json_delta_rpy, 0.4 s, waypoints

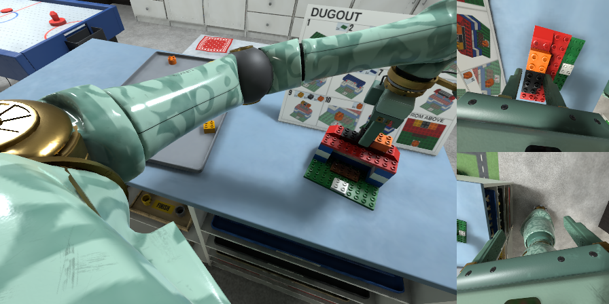R 340 -323 295, 0 0 -100, -63 -78 0, 110. L 642 105 102, 0 0 -100, -96 -28 0, 40. Base. Head 50 51. Camera 192 58 444, 41 48 -78, 76 -65 0

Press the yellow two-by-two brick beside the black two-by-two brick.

{"right": {"position": {"x": -0.6, "y": 0.1, "z": 0.5}}, "left": {"position": {"x": 0.1, "y": -0.4, "z": 2.5}, "rotation": {"roll": -0.2, "pitch": 0.0, "yaw": 0.0}}}
